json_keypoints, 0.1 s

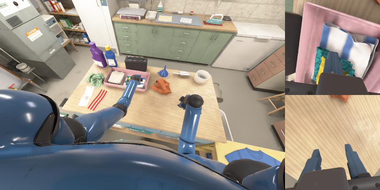R 487 -209 201, 43 0 -90, 80 -46 38, 51. L 743 186 76, 64 -1 -77, -77 -11 -63, 0. Base. Camera 98 15 850, 52 11 -85, 21 -98 0
{"right": {"points": [435.6, -208.5, 309.5, 459.2, -192.5, 187.7, 515.8, -225.4, 214.9]}, "left": {"points": [667.1, 187.5, 168.3, 735.7, 185.0, 69.4, 751.0, 187.3, 82.0]}, "base": [0.0, 0.0, 0.000]}

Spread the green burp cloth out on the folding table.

{"right": {"points": [435.4, -208.8, 309.6, 459.0, -192.8, 187.7, 515.6, -225.7, 215.0]}, "left": {"points": [660.5, 186.6, 188.6, 723.0, 183.0, 84.7, 749.9, 187.2, 106.6]}, "base": [0.0, 0.1, 0.000]}
